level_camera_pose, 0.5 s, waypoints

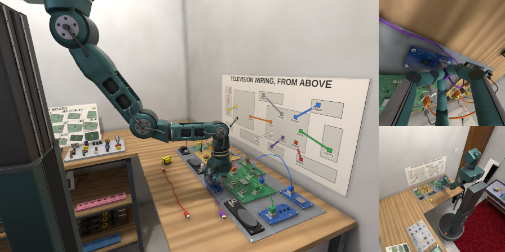R 84 456 751, -15 84 52, -34 -54 77, 9, tips 0 -3 149, 16 9 153, -14 8 152. Base. Camera 1294, -1 28 96, 100 5 0
R521614438485584552466446577009t500500500i500500500m500500500 B500500500

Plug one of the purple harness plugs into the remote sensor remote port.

R522608436485584552466447578033t500482503i509505500m493504500
